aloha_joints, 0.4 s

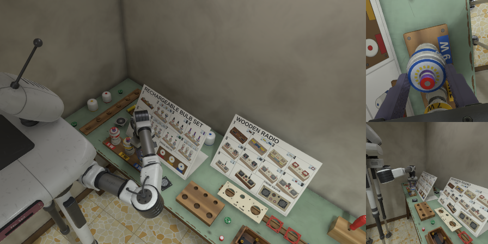R joints 89 99 -77 140 -74 91 142, 528 -89 114, -1 0 -100, -100 0 1, 49. Torso joints 627. Base. Camera -18 -660 1199, 56 37 -74, 62 -78 7
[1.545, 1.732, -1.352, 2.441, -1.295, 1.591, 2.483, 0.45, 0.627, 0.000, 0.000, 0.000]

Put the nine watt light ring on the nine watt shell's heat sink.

[1.545, 1.731, -1.355, 2.443, -1.299, 1.589, 2.484, 0.55, 0.627, 0.000, 0.000, 0.000]
